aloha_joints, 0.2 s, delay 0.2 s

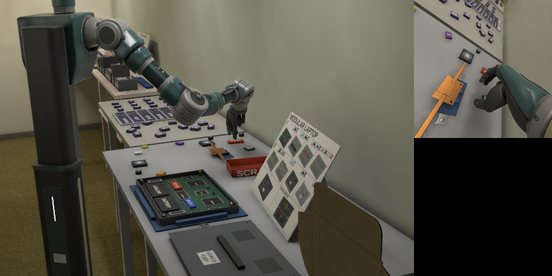R joints -4 45 16 82 71 -66 -48, 454 -460 75, -1 1 -100, 90 44 0, 44, tips 15 17 125, 23 76 125, 7 76 125, -10 41 66, -22 40 59. Torso joints 812. Base. Camera -1691 -999 704, 92 28 -28, 28 -96 -4
[-0.063, 0.791, 0.277, 1.429, 1.247, -1.151, -0.845, 0.46, 0.015, 0.017, 0.125, 0.023, 0.076, 0.125, 0.007, 0.076, 0.125, -0.010, 0.041, 0.066, -0.022, 0.040, 0.059, 0.812, 0.000, 0.000, 0.000]

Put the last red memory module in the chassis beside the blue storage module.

[0.315, 0.724, 0.040, 1.143, 1.149, -1.130, -0.870, 0.46, 0.015, 0.017, 0.125, 0.023, 0.076, 0.125, 0.007, 0.076, 0.125, -0.010, 0.040, 0.066, -0.022, 0.040, 0.059, 0.812, 0.000, 0.000, 0.000]
